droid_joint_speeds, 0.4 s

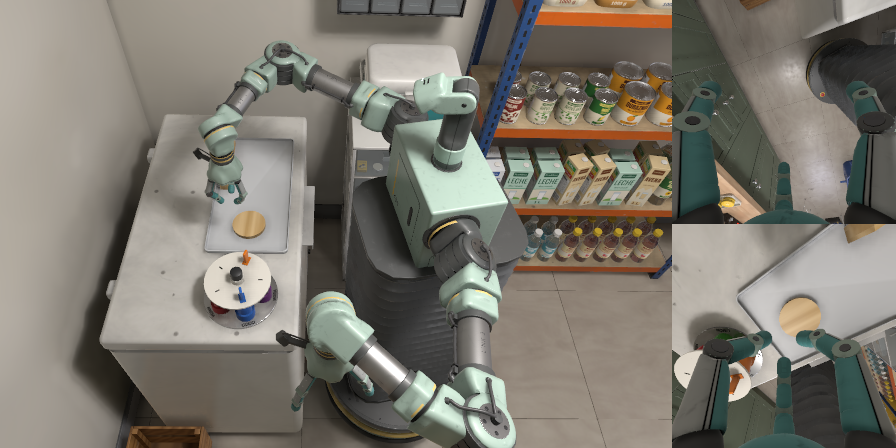R joints 102 44 -105 99 -113 99 7, 514 -245 168, 1 0 -100, -96 -28 -1, 32, tips 0 -24 147, 21 12 147, -20 12 146. L joints 121 72 -99 122 -117 129 -85, 359 362 289, 0 0 -100, 0 -100 0, 142, tips 0 82 147, 71 -41 147, -71 -41 147. Torso joints 411. Base. Camera 455 731 1275, -15 -59 -79, -98 21 3

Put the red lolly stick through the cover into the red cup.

[0.10, 0.38, -0.20, -0.23, 0.04, -0.03, -1.22, 0.77, 0.000, 0.000, 0.000, 0.000, 0.000, 0.000, 0.000, 0.000, 0.000, 0.00, 0.00, 0.00, 0.00, 0.00, 0.00, 0.00, 0.00, 0.000, 0.000, 0.000, 0.000, 0.000, 0.000, 0.000, 0.000, 0.000, 0.000, 0.000, 0.000, 0.000]
